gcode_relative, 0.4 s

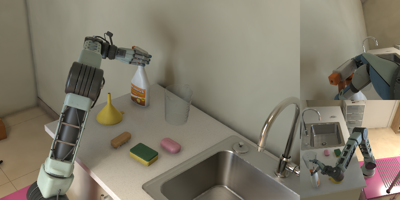R 857 152 234, 87 -11 -47, 4 -95 30, 81, tips 13 -14 102, 18 94 102, 3 85 105, -11 87 102, -24 81 89. Camera -154 -1073 989, 56 64 -52, 77 -64 4

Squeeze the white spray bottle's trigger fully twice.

G91 G1 X0.0 Y0.0 Z0.0 A0.0 B0.0 C0.0 S58.2
M100 (thumb) -0.1 24.5 2.3
M100 (index) -0.5 -14.4 2.8
M100 (middle) 0.4 -4.3 -0.3
M100 (ring) 0.0 -1.1 -0.1
M100 (little) 0.0 2.2 -1.5
